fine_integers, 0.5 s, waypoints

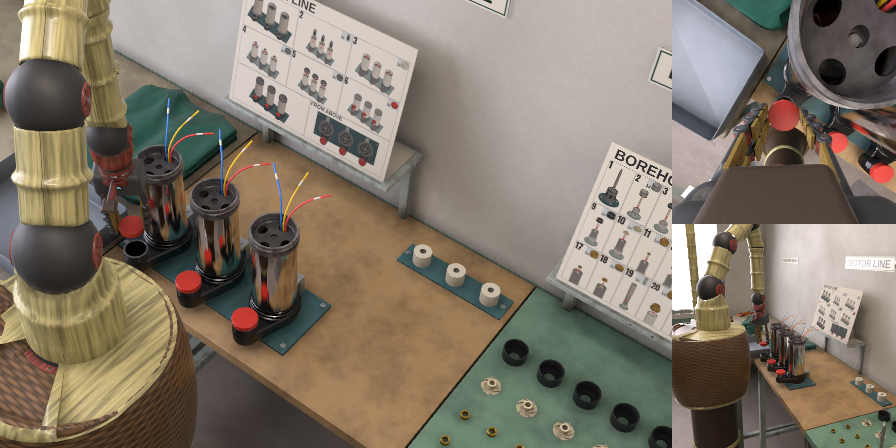R 352 236 159, 13 9 -99, 60 -80 0, 50. Base. Camera -481 -851 1594, 56 39 -73, 60 -80 4
35159,23641,15852,-29265,-9710,-2298,4977,0,0,0

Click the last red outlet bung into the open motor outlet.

35159,23641,13352,-29193,-9980,-2306,3982,21,68,0
